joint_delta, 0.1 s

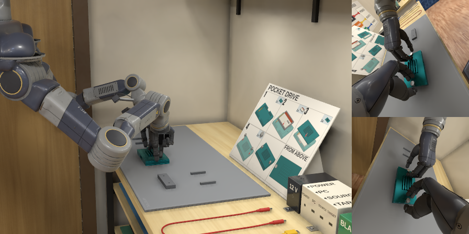R joints 30 57 -75 85 68 -65 -22, 502 -12 39, 0 -1 -100, 37 93 -1, 24, tips 15 27 124, 24 65 125, 6 66 125, -10 40 63, -21 40 57. L joints 41 47 -62 86 68 -80 -42, 501 109 40, 0 0 -100, -33 95 0, 24, tips 16 -28 124, 24 -68 125, 6 -67 125, -10 -41 62, -22 -39 56. Torso joints 587. Base. Camera 110 -1536 575, 28 93 -25, 96 -29 0

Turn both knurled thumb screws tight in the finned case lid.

R443540533370676418183499t500500500i500500500m500500500r500500502l500500502 L533435473606310541776499t500501500i500502500m500501500r500500502l501500501 B500500500
